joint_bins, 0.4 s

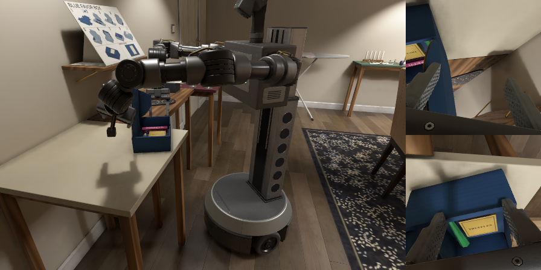R joints 95 29 -95 109 -60 1 96, 518 -68 841, 11 44 -89, -97 25 0, 70. L joints 99 24 -109 45 -46 60 17, 713 175 926, 4 -78 -62, 85 -29 43, 80. Torso joints 591. Base. Camera 709 1023 1242, -33 -84 -43, -93 36 1

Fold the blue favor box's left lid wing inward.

128 128 128 129 128 128 128 163 139 119 102 144 133 156 102 165 128 128 128 128
